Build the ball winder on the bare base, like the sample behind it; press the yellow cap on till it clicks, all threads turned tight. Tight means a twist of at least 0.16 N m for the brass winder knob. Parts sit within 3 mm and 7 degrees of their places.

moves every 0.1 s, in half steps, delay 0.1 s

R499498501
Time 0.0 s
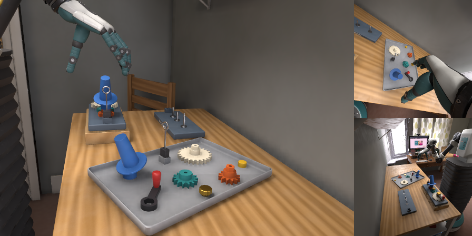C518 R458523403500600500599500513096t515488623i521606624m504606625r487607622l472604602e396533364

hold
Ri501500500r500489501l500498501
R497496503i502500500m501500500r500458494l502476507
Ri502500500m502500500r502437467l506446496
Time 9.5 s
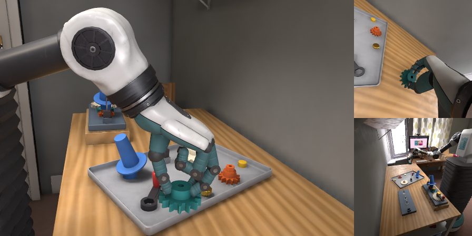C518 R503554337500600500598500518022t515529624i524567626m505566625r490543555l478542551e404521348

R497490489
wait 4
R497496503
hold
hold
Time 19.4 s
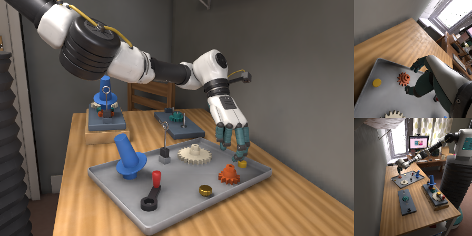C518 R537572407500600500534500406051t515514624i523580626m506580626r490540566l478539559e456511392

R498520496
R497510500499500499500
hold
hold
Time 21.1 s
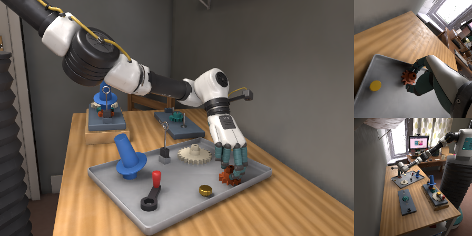C518 R537582406500600500533500406027t515526625i524568626m506567626r490540566l479539560e454516400

Rt501505499i500497499m500498499
R496498499t502519494i499493497m499493496r500500498l500500498
Rt504532487i498487494m499488493r500500497l501500497
Rt504534485i497483494m499485493r500500497
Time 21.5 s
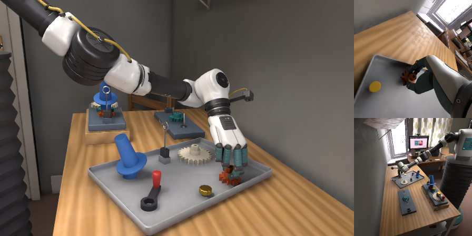C518 R537583406500600500533500406023t515528624i524566625m506566625r490540564l479539558e454516401

Rt504533486i497481494m500483493r500500497l501501497
R496488502r500500497
R496474502t502526491i498485496m500486495r500500497l500500498
R496454504500498500500t502523492i498487496m499487496r500500497l500500498
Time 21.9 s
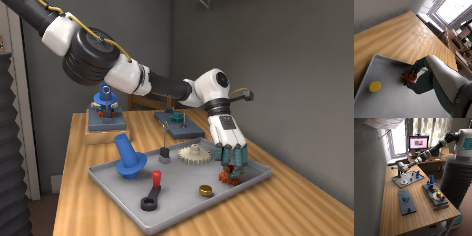C518 R537581406500600500533500406023t515529624i524566626m507566625r490540561l479540555e454515399

R492434515500492500500l500500498
R487432535500480500500m499487495r500501497l500501498
R481446559500466500500t503525491i497486496l500501498
R475466580500454500500t503529489i497485495m499485494
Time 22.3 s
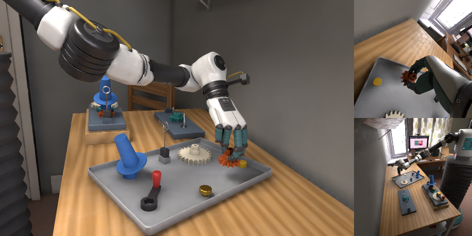C518 R536570413500600500545500411023t515528624i524566626m506566625r490541557l478541552e456511390

R472476596500446500500t503527490r499501499l500501499
R471484603501444501500t502523492i498487496m500487495
R472486605501442501500r500501499
R472486605500440500500r500502499
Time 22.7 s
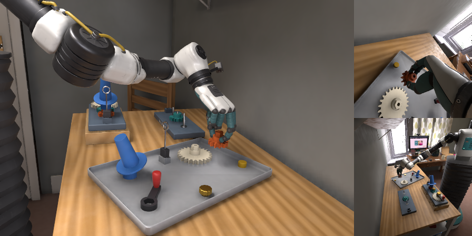C518 R530567432500600500575500434023t515528624i524566626m506566625r490542556l478542551e453516392

R471486603500440500500
R471486606500440500500
R472486605501442499500
R472486605501442499500
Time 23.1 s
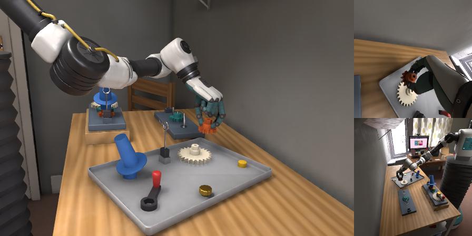C518 R525565453500600500595500470023t515528624i524566626m506566625r490543556l478542551e448522399

R471484603500442500500t503526491i498486496
R471484603500440500500t502524492i498487496
R472484605500440500500
R472486602501442501500t503526491i498486496
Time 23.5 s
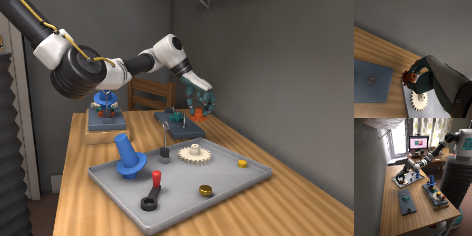C518 R519562474500600499599500511023t515528624i524565626m506566625r490543556l478542551e444526409

R472486602503442500500t503524492i498487496
R472486602501442499500t503527490i497486495m500486494
R471486603500440500500t504531488i497484494m500484493
R473484597500444500500t504534486i497483494m499483492
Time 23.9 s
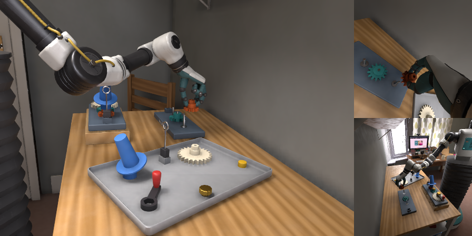C518 R514560495500600500587500549023t515528624i524565625m507566625r490543556l478542551e441526423

R474486590501448499500
R478486575501456499500
R480488560500464500500
R486490542500474500500
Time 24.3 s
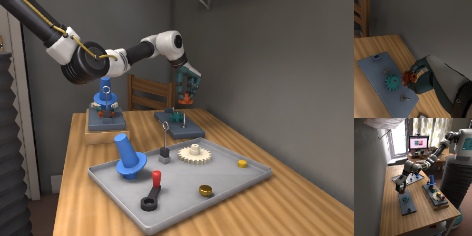C518 R510558511500600499568500574022t514528624i524565625m506566625r490543556l478542551e440522435

R490492529501482499500t504527490i498487496m500487495
R494494513501490499500t503524491i498488496m500488495
R495496506
R497496500
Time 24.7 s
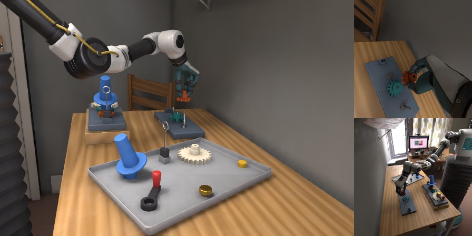C518 R509558515500600500561500579023t515528624i524565625m506566625r490543556l478542551e440521438

hold
hold
B497499505
B491495518
B484492533
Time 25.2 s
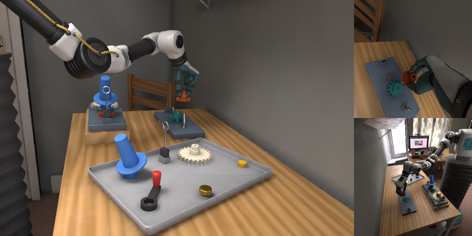C518 R507558518500600500559500581023t515528624i524565625m506566625r490543556l478542551e440521438

B481490538
B485493529
hold
hold
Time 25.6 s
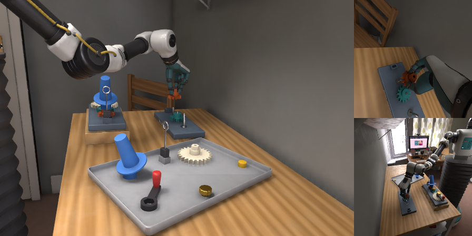C518 R500557522501600500553499585023t515528624i524565625m506566625r490543556l478542551e439521439

hold
hold
hold
hold
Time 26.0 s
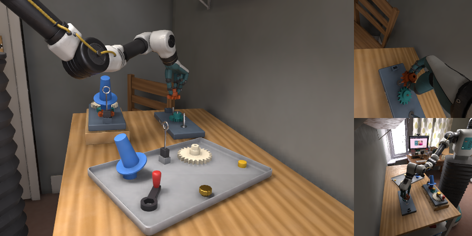C518 R499558524500600500553500585023t515528624i524565625m506566625r490543556l478542551e439521440

hold
hold
hold
hold
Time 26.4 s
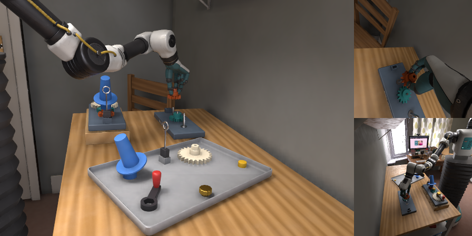C518 R500558523500600500553500585023t515528624i524565625m506566625r490543556l478542551e439521439

R497504500
R497512497
R497524497
R499530499
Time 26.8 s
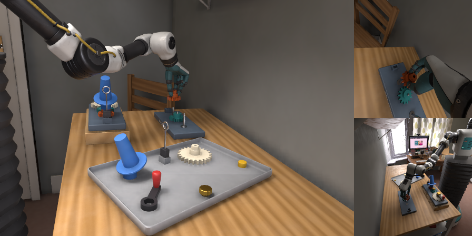C518 R499561523500600500553500585023t515528624i524565625m506566625r490543556l478542551e438521439

R497526500
R497514500500500500500
R496504499
hold
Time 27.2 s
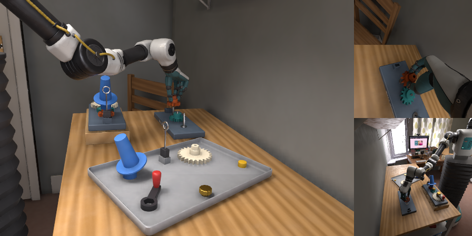C518 R499565523500600500553500585023t515528624i524565625m506566625r490543556l478542551e437522440

hold
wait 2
R497502497501504499500
R497510497501508499500
R497514497501508499500
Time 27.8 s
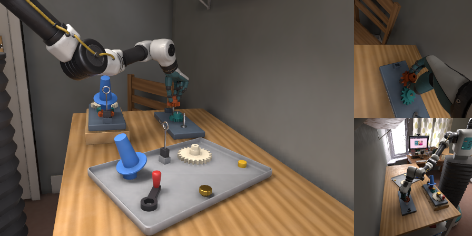C518 R499566523501600500554499584023t515528624i524565625m506566625r490543556l478542551e437522440

R497512497
hold
hold
hold
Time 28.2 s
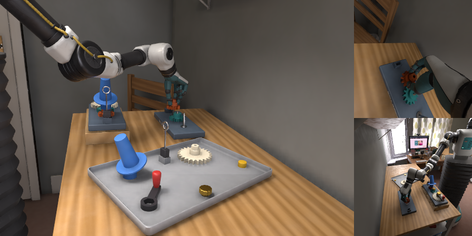C518 R499569523501600501556499583023t515528624i524565625m506566625r490543556l478542551e436523439

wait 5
R499506499
R499518499
R497530497
R497532497
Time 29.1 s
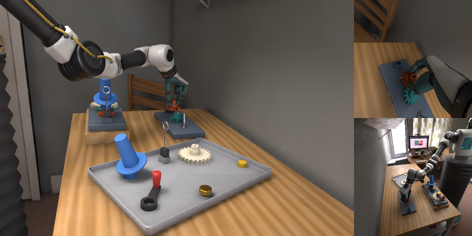C518 R499572523501600501556499583023t515528624i524565625m506566625r490543556l478542551e435523440

R497526497
R499514499
R499504499
R497500497
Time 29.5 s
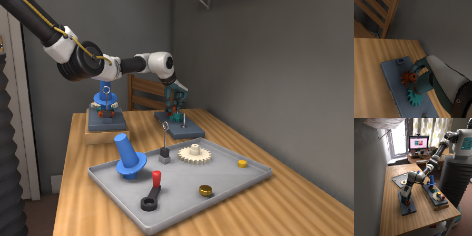C518 R499577523501600501556499583023t515528624i524565625m506566625r490543556l478542551e435523441

hold
hold
R497494497t502518495i498490498m500491497
R497492497t501506499i499497499m500497499
R499490499t500499500i500501500m500501500
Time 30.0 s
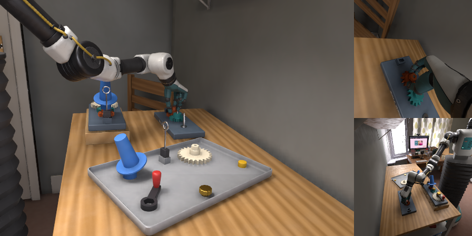C518 R499577523501600501556499583024t515527624i524566626m506566625r490543556l478542551e435523441

R499490499t500497500i500503500m500503500
R497478500t500496500i500504500m500505500
R497466497t500487500i500513500m500514500r500498504l501498502
R498444490500504500500t500489500i500511500m500510500r500499503l501497503
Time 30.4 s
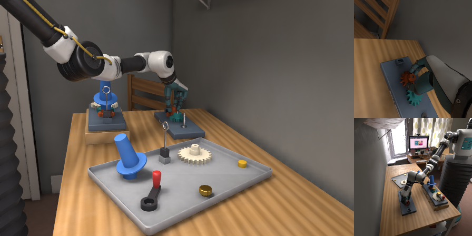C518 R499573523501600501556499583038t515521624i524573626m506574625r490543557l478541552e435523440

R500432479500510500500t500493500r500498506l500498505
R505438459500520500500i500501500r500500504
R510460436500528500500r500500504l500500502
R516482414499540501500r500500502l501500502
